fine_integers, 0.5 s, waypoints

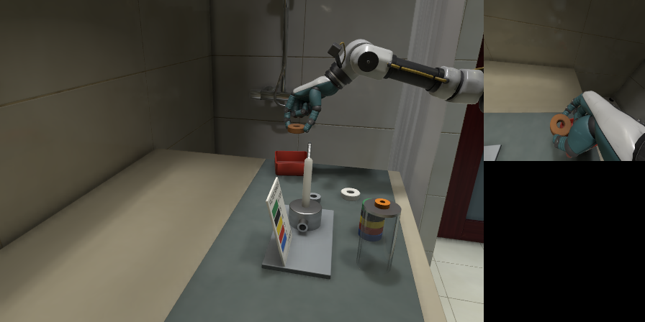R 559 -526 164, 28 33 -90, 76 -64 0, 23, tips 16 20 124, 15 73 125, 6 45 63, -10 43 56, -22 42 51. Base. Camera 718 346 410, -2 -93 -37, -100 2 -1
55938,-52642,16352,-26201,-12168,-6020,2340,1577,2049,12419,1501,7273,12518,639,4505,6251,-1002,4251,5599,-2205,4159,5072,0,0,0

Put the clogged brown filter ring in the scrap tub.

55551,-58855,8324,-26885,-11099,-6175,868,1677,4450,11818,1822,4858,11820,640,4507,6242,-1012,4269,5585,-2175,4159,5062,-2,-4,-2
